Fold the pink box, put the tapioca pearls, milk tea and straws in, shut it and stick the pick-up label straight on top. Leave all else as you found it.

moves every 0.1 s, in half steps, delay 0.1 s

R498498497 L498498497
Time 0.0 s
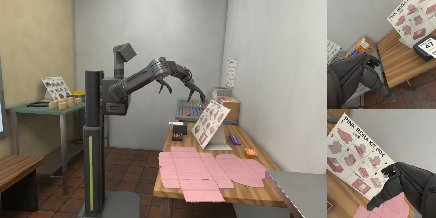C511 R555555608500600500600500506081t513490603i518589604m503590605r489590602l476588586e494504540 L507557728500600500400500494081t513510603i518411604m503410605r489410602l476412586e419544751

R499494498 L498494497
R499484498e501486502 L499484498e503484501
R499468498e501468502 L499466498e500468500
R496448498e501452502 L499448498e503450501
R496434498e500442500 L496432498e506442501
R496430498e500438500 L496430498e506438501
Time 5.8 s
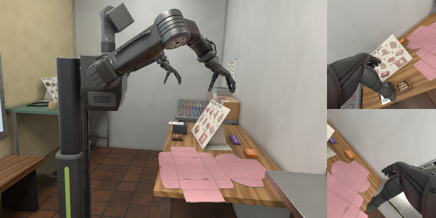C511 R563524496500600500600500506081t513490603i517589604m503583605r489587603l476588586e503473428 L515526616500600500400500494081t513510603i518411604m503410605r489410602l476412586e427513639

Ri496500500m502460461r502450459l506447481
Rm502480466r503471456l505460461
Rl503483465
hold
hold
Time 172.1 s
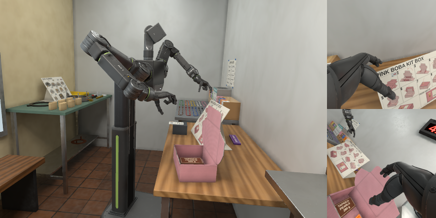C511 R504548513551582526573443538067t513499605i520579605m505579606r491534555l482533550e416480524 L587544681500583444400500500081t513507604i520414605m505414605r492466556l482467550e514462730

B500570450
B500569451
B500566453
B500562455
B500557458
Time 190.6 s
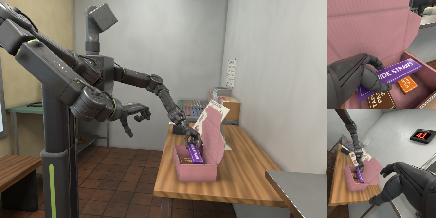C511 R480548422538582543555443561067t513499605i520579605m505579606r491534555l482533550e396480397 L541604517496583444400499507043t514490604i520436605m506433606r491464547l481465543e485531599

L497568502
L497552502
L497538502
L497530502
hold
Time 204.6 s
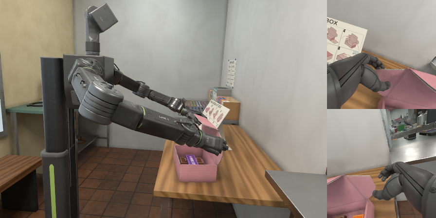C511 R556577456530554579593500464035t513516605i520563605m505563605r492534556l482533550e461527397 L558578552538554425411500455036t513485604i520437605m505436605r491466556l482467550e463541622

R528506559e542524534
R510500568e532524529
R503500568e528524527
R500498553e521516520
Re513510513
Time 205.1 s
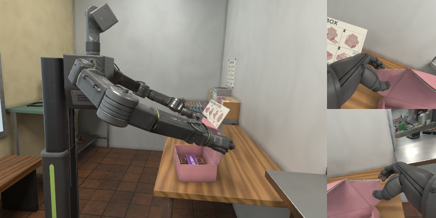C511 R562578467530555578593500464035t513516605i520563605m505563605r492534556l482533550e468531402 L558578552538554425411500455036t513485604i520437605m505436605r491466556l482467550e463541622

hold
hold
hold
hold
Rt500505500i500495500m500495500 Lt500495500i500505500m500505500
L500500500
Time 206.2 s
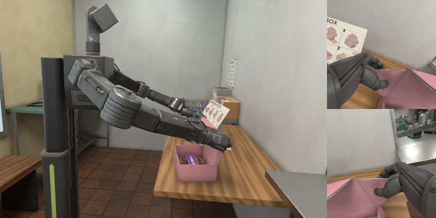C511 R562578470530555578593500464018t513524605i520555605m505554605r492534556l482533550e468532403 L558578552538554425411500455021t513478604i520445605m505445605r491466556l482467550e463541622

R498498501t500505500i500495500m500495500 Lt500497500i500505500m500505500
Rt500505500i500495500m500495500 Lt500496500i500505500m500505500
R498500501502502499500t500505500i500495500m500495500 L497500499500498500500i500505500m500505500
R494500502503516498500t500505500i500495500m500495500 L493500500496486498500t500496500i500505500m500505500
R487502502508532497500t499505500i500494500m500495500 L488500496495472496500t500496500i500506500m500506500
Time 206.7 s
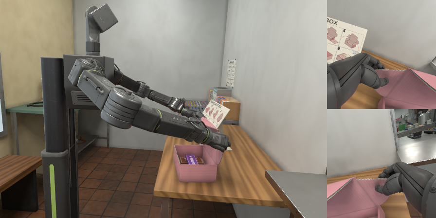C511 R562578470531554578593500463005t513530605i520547606m505548605r492534556l482533550e468533403 L558578553538554425411500454009t513474604i520452606m505452606r491466556l482467550e463542622

R481502504509544496500t500505498i500497499m500498499 L481500496491460494500t499496500i500505499m500501499
R476502504512550492500t501514494i499494497m500493496r500500498l501500499e477562513 L477500494490452492500t499496500i500504499
R475500505512554492500t503523489i497491495m499488493l501500498 L476500492489450491500t500496500i500502500m500499499
R474500508512556489500t504525487i497490495m499486492r500500497e486564526 L476500492490448490500t501496499i499502500m500505499
R472500509512556489500l501500498e484580537 L473500489490448490500t502487495i497508497m499510496r500500498l500500498
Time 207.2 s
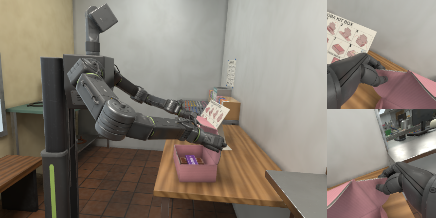C511 R559578470553549569579500439000t512534604i519543604m504547606r492534554l482533549e464543405 L555578552559549435426500433004t512470605i521456606m505452605r491466556l482467550e459553617

R471500510511554488500t505524488m500485491r500500498l501500498e480592550 L473500485492450488500t503477490i495514493m499513494l501500498
R469500514509550489500t506523489r500500498e479594558 L470500481492454488500t504474487i496515492r500500497e489568435
R467500520508544490500r500500498l500500498e478590561 L470498477493460490500t505474487i498512494m499512493l501499498e483570429
R465500526504536492500e478582563 L468500471496468493500t507475488r500500498l501500498e478572425
R465500534504528495500r500500498l500500498e478576563 L468500464497474495500t506477489i499513494r500500498e477566424
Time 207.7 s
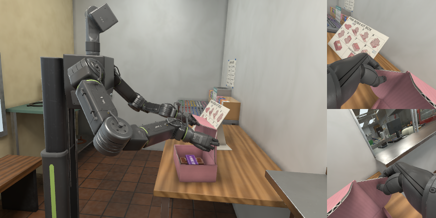C511 R555578472576541551556500417000t511535603i519544605m508546605r492533551l483533546e460559414 L551578550578542454449500414000t511467603i518458605m507456605r492466553l483467548e456565606

R466500542502520496500e480570567 L470500455497480495500m496513493r500500498l500500498e479560423
R471500546502516499500e482564570 L476500451498486497500e480554421
R478500546502512499500t505522489i498488494r500501498l500501499e487554567 L483500451498490497500m497511494r500500498l500500498e487544427
R484500545e493542561 L490498456e492532435
R491498533e498528543 L494498466501496497500m498509495r500499498l500499498
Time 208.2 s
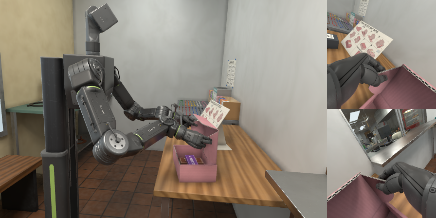C511 R550578478582539541544500410000t514534604i518545605m508545604r492534549l482533544e456571425 L547578543584540463460500409000t513468604i520458605m505458604r492466550l482467545e453575593

R494498523e499516527 Lt503476488m501507497r500499498
Re500508514
hold
hold
Lt500477489m499510495r500499499l500499499
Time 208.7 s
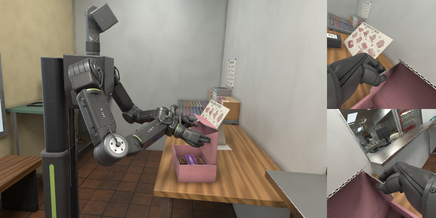C511 R549578480584539539542500409000t515534604i518546605m508546604r492534548l482534544e456573428 L547578541585539466462501407000t515468604i520456606m506457605r492465548l482466543e452576590

R495500511502496499500 L495500489
R481508508502494496500e480510499 L479506483497504495500e479514487
R465516505504494492500e456520499 L461514478496502493500e455528477
R452526504506492491500t501523489i499487495r500501499l500501499e435530503 L449524474495502489500e435536472
R446534503507494488500e424534508 L444532478495504489500e426538473
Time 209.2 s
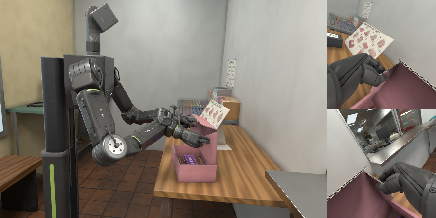C511 R547579480584537539542499409000t515534604i518546605m508547604r492534548l482534544e451575428 L544579540586537466463500407000t515468604i520456606m507456605r492465547l482465542e447580587

R445542504507494488500e418536515 L446542481494504487500e420536475
R446548505507494488500i497487495m496484492r499501499e418534517 L448548484494506487500t499478490m496513493r499499500e418532476
R450556505508496490500i497489495m496484491e422528517 L452556487495506489500e417528474
R455562504508496490500e426524519 L455564487495506489500e420522475
R462566504506496491500i497487495m499486493e429522524 L462566487494506492500t502478490i495516493m496515492
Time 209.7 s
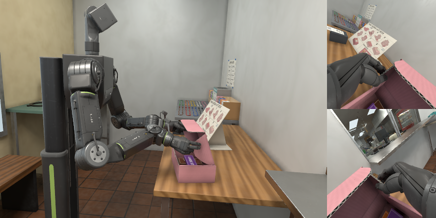C511 R537586479587528541543499410000t514535604i521547605m505547605r491536547l482535543e435581431 L533586539590528466464501407000t513467604i521455606m508454606r491464547l482465542e432586583

R469564504506496491500e434520528 L469564490494506492500
R481548501i496487495m501489494e448514526 L482550495
R491532497m504491496e462510519 L490532500m499513492
L498518501
Rt500522489i497486494m501488494
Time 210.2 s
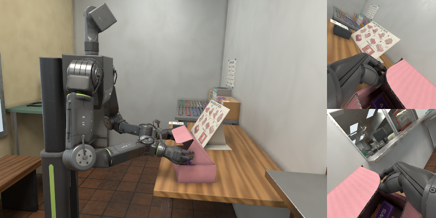C511 R532595478588522542543499410000t515535604i520547606m504546605r491536547l482535543e426584435 L528594539591521464463500407000t513468604i524456606m504456606r491464547l482465542e425587582

Rm500487492 Li492517492m500511493
hold
Rt499522489m504490494
hold
Lt501482493i496513494m498508496
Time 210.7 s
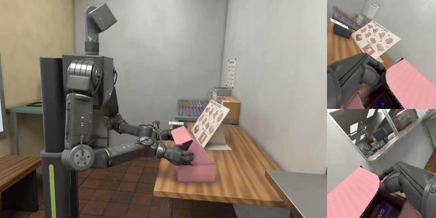C511 R532595478588522542543500410000t516534604i520546605m503546604r491536547l482535543e425584436 L528595539591522464463500407000t514469604i521456606m506456605r491464547l482465542e425587582

Rt497522489m500488494 Lt500494498i499505498m499503499
L501504502t500501500i500499500m500499500
Lt500501500i498499500m501498500
Ri497489495m496487493 L497502502t500501500i499498500m501497500
L481502504500502500500t500501500i500498500m500497500
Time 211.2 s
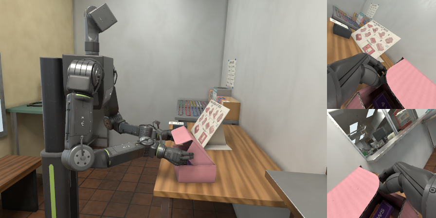C511 R532595478588522542543500410000t516534604i520545605m508546605r491536547l482535543e425584436 L528595539590522463462500407005t514472604i522454606m506454605r491464547l482465542e425587583

L460502508t499505500i500493500m500493500r500501501l500500501
L444500524t499512500i500486499m500488500r500500503l501502502
L440496540501504502500t499517499i500485499m500485500r500501504l500501503
L458486553505512504500t499512500i499489499m499489500l500501505
L481476554510522508500r501502504l500501504
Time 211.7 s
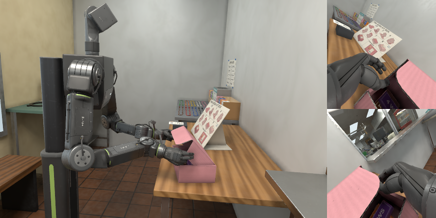C511 R532595478588522542543500410000t515534604i520545605m508546605r491536547l482535543e425584436 L521595543590523462461500408033t513485604i522440605m506440605r491465550l482466545e418585590

L503464551512532511500t500499500i499498500l500500503
L517458546516540513500t500496500r500501503e526444613
L524456542517544515500l501500501e541434617
Rt496523489 L526454535517544515500r500500502l501501502e549424614
L529456529517544515500l501500501
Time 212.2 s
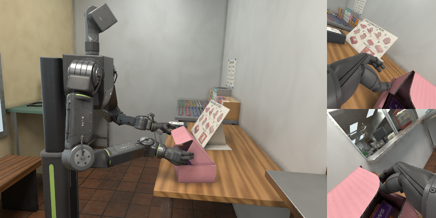C511 R532595478588522542543500410000t515534604i520546605m508546605r491536547l482535543e425584436 L521589551577534446442504419036t513485604i520436605m505437605r492466555l482467549e422575610

L532458519517544515500l500500501
L538464506518544516500
L542466494518544516500
Rm497486492 L547470480518544516500
L552474470518546516500
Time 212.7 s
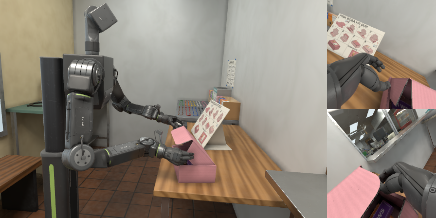C511 R532595478588522542543500410000t515534604i520546605m507546605r491536547l482535543e425584436 L528583553555548432420505440036t513485604i520436605m505437605r492466556l482467550e435561623

L557478456518546516500
Rm501489495 L561480447517544515500
L562482438517544515500
L560484435517542515500
Rm497486492 L549492437516538513500
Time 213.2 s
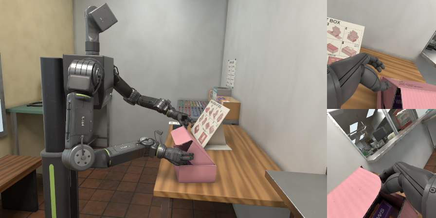C511 R532596478588522542543500410000t514534604i520545605m508546605r491536547l482535543e425584436 L538580544528561426406502466036t513485604i520436605m505437605r492466556l482467550e454551622

L536502442512530511500e580458468
L517516450
Ri498490496m500488494 L504526459505510504500
L495524472
L494516485
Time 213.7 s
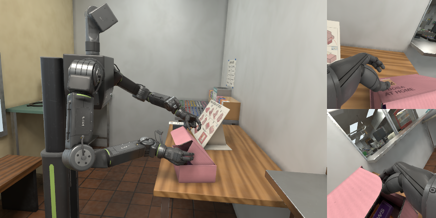C511 R532596478588522542543500410000t513534604i520545605m506546605r491536547l482535543e425584436 L543582534513567427402498481036t513485604i520436605m505437605r492466556l482467550e464547617

Rm496486491
hold
R498500501
hold
Rt498518492i499493497m497488493
Rt499506498i500497499m499496498e497502502 L497500499t499501500
R497500499t500499500i500501500m500501500e490504507 L496502501
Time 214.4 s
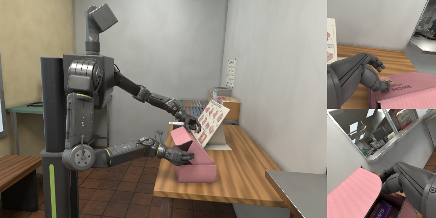C511 R532596479588522542543500410000t513533604i521546605m507546605r491536547l482535543e425584436 L543583532512567427402498482035t513484604i520436605m505437605r492466556l482467550e464548616

R496500498t500499500i499501500e486506512 L496502501500498500500t499502500
R493500497t500498500i499502500m500503500e481504515 L494502502t499502501
R478500493t500498500i500502500m500503500e464504515 Lt498503501
R462500487t500495500i500506500m500506500r500499501l500500501e446502513
R448500470t499488500i500511500m500511500r501498503l501498502e431496501
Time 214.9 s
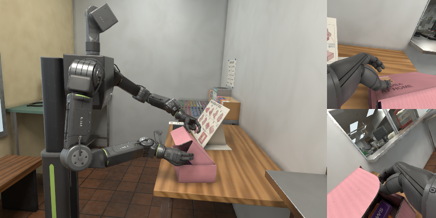C511 R530596478587523543544500410008t514529604i520549605m507550605r491535547l482535543e420585438 L542584533513567427402497481034t514483605i520436605m505437605r492466556l482467550e464548617

R442496457499498498500t499486500i500514500m499514500r500499505l500499503e421490494 Lt497504500
R430484472497494502500r500499504l501498504e421482486 L497500499
R419468502495490503500m498505500l500499505e426478480 Lt496505500
R407454537493484507500r500500502
R401446560492480510500r500500502
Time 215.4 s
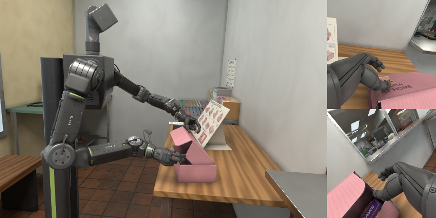C511 R517593475585525546548499412035t512516604i520563605m505563605r491534552l482532549e406582435 L542584533513567427402498481035t514484605i520436605m505437605r492466556l482467550e464548617

R400444573492478510500
R403442578491478511500r500500502e456482492 Lt496504499
R416446583491478511500e472492502
R436450587491476511500e493502512
R464458592491474511500r500500501e521518527 Lt496504500
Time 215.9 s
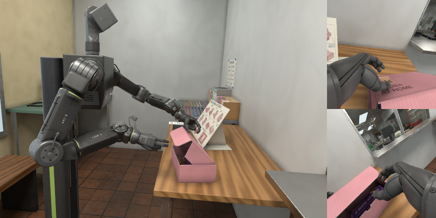C511 R499583490575535556560498420035t512515604i520563605m505563605r492534555l482532550e397579435 L542584533513567427402498481036t513485604i520436605m505437605r492466556l482467550e464548617

R491464598491472511500e549530539
R523472605489472512500e582542556
R548478610487470513500e608544567
R568482614487470513500e633540571
R574486612487470513500e644528566
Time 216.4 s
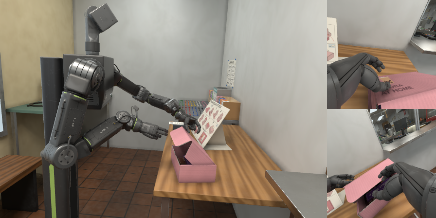C511 R503578510562545565573499432035t512515604i520563605m505563605r492534555l482532550e412586445 L542584533513567427402498481037t512486604i520436605m505437605r492466556l482467550e464548617

R556488583492478510500e615516548 Lt497502500
R532492551
hold
hold
R500498500 Lt497501500
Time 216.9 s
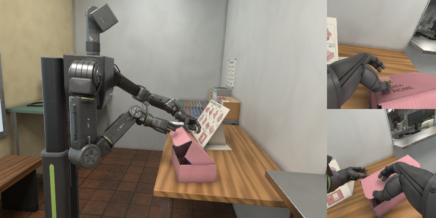C511 R510577521553550569579500439035t512515604i520563605m505563605r492534555l482532550e425588451 L542584533513567427402498481036t512485604i520436605m505437605r492466556l482467550e464548617

Lt498501501
R502502499
R504520499500498500500 L497500499500498500500
R510538500
R516554502 L494504499
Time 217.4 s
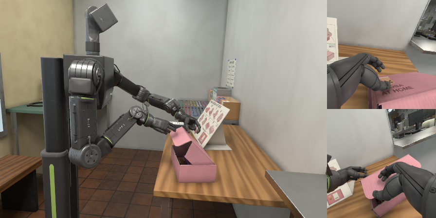C511 R511579521553550569580500439035t512515604i520563605m505563605r492534555l482532550e426588451 L542584533513567427402497480036t512485605i520436605m505437605r492466556l482467550e463549617

R518560502 L491506497
R520558501 L489510498501498497500t499502499
R520550501m500501501e508498494 L486510497
R517544500 L484512498501494494500
R512540499m500502501 L480516499501492494500
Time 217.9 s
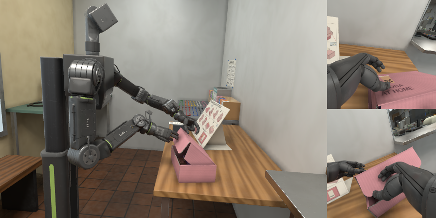C511 R515589522553550569580500440035t512515604i520563605m505562605r492534555l482532550e425588450 L540586533515567427402499479036t512485604i520436605m505437605r492466556l482467550e462551617

R504540499 L477520499502490492500
R496538498 L477522499502490489500
R492538498m500503501 L476524497502488489500
R489538498 L477526499502488489500
R489538498 L477528499502488489500
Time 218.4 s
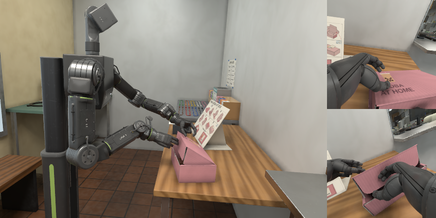C511 R514597521553550569580500439034t512515604i520562605m505562606r492534555l482532550e423588450 L537590533524567429404505472034t513483604i520436605m505437605r492466556l482467550e456557615

R490536500 L480528499502488489500
R493526500m500503500 L484520498502490492500t498504501
Ri500503501
hold
L496504498
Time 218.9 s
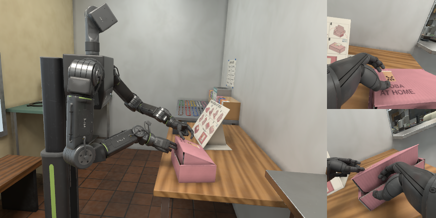C511 R513602521553550569580500439035t512515604i519562605m505565606r492534555l482532550e421587450 L534593533531566432406510467034t513483604i520436605m505437605r492466556l482467550e451563614

Ri501504500m500501499 L498502497t497505500
Rm500500499 Lt497506500
R497496499 L498502497502500499500
R481486496 L496504498501498497500
R463476489i501505500m500499500e480496477 L493510497502496496500t497507501
R464468464m500499501 L489518498503492493500t496507501
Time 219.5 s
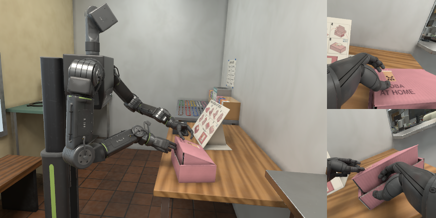C511 R511601521552550569580500439036t512515604i520564605m505564605r492534555l482532550e419587449 L534593533532566432407511466035t513484604i520436605m505437605r492466556l482467550e451564613

R476466436i500502500 L486526497502488489500e473530482
R494466412i500498500 L483532497503486486500t496506500
R503466401 L482536498504484485500
R508466395i500498500e504466403 L484536498504484485500
R510466394e506458399 L484536498504484485500
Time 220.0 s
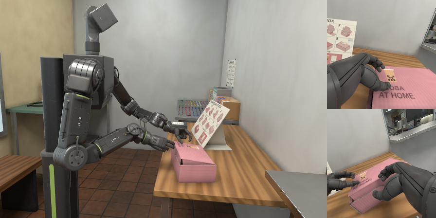C511 R509594506552550569580500440036t512515604i520564605m505563606r492534555l482532550e417583435 L532599533543564437411519458037t512486605i520436605m505437605r492466556l482467550e445570609

R510466394 L487532499504486488500
R512468400i500499500 L490528500502488489500t498503499
R508476427 L493520500502490492500
L494514499t498502499
R500492483 Lt498502500
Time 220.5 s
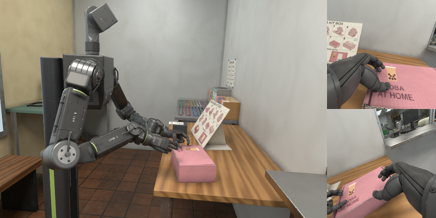C511 R511589489552550569580500440035t512515604i520563605m505563606r492534555l482532550e418575419 L531603534552562441416525452037t513486604i520436605m505437605r492466556l482467550e439575605

L499508498502498499500
L500506500t497502501
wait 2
Lt495502500
R498500497497498499500 L500500500t496499500i499503500m500502500
R489494476490490492500 L501478504t498491499i499505500m500505499r500500499l500500499
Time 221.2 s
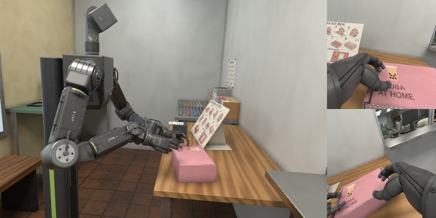C511 R511589489552550569580500440035t512515604i520563605m505563606r492534555l482532550e418575418 L531604534553562442417526451036t515485605i520437605m505437605r492466556l482467550e439576604

R479488451479480487500 L496452515t500476494i499511498m500511497r500500498l500500498
R469484434472472480500e484414405 L480440538501498497500t503464485i498518495m499518493r500500497l501500498e491472547
R464480425468468478500 L458442563502496496500t499506501i500497501m500497501r500500501l500500501e470462569
R461478425467466476500 L440454589503494493500t498519505i501491502
R461478425465466478500 L426464608504494492500
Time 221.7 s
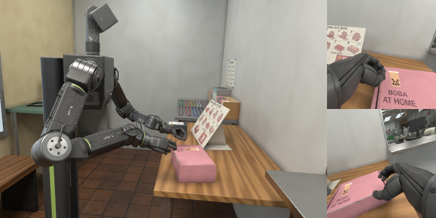C511 R507587478548555569586484452035t512515604i520563605m505563606r492534555l482532550e414560403 L528596540554562443417527450007t514465600i519446604m505447603r492467554l482467549e436571613

R462478427464466476500 L421470619504494492500
R463480428465466478500 L416472622504494492500e413414596
R463480428467464476500 L415472623504494492500e418396592
R462480427467464476500 L413472622504492492500e424380588
R461480425464466476500 L415474623506492491500
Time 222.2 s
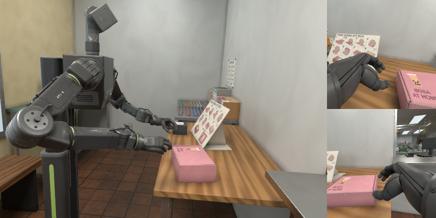C511 R500583464542563566590463479035t512515604i520563605m505563606r492534555l482532550e405542394 L513590563560561447421532447031t512482605i520439605m505439605r492466556l482467550e419554631

R461482425465468478500 L417474617
R469486436470474481500 L432478595505496494500
R476490451479480487500 L450484568
R484494465484486491500 L466488550502498496500
R488496472488490493500 L474492540
